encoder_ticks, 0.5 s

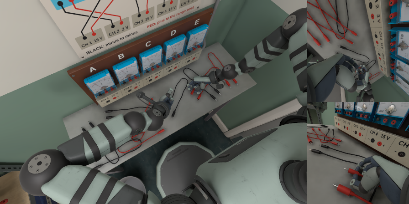R joints 100 34 5 104 -39 0 -46, 415 -151 5, -25 54 -81, 91 42 0, 1, tips 14 28 90, 18 47 92, 5 37 55, -9 34 50. L joints 94 46 65 135 21 29 93, 413 0 169, 48 -88 -6, -1 -8 100, 11, tips 14 -23 90, 15 -56 91, 5 -36 63, -9 -34 55. Torso joints 759. Base. Camera 195 201 762, 33 -18 -93, -49 -87 -1
3190,2432,2106,3233,1607,2049,1523,1,14,28,90,18,47,92,5,37,55,-9,34,50,3120,2572,2784,3586,2284,2381,3109,11,14,-23,90,15,-56,91,5,-36,63,-9,-34,55,759,0,0,2048

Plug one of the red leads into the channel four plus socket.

3238,2490,2135,3305,1663,2109,1774,0,16,35,87,17,39,88,5,38,53,-9,35,47,3120,2573,2784,3586,2284,2381,3109,11,14,-23,90,14,-56,91,5,-36,63,-9,-34,56,759,0,0,2048
